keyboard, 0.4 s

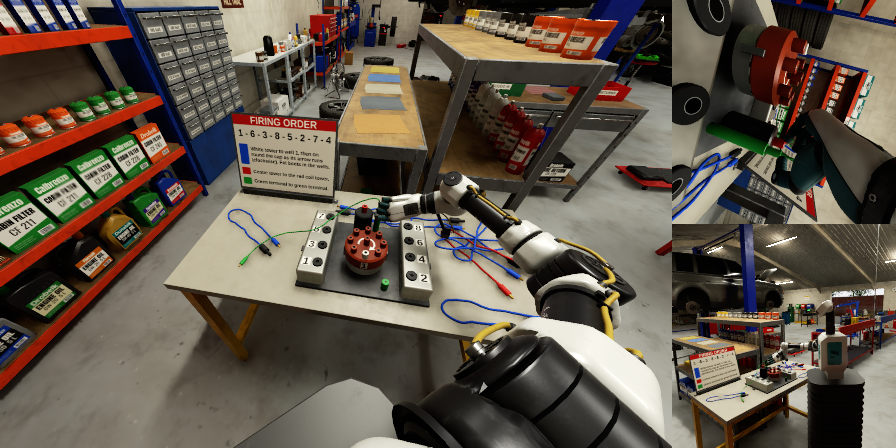R 158 499 595, -46 47 75, -85 3 -53, 12, tips 17 28 106, 17 67 108, 6 43 74, -10 41 64, -22 40 58. Base. Head -30 42. Camera 651, 1 69 72, 100 -1 0

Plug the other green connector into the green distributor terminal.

> d3 r9 s4 k3 q2 l1 z3 thumb 0 -2 0 index 0 2 0 ring 0 -1 1
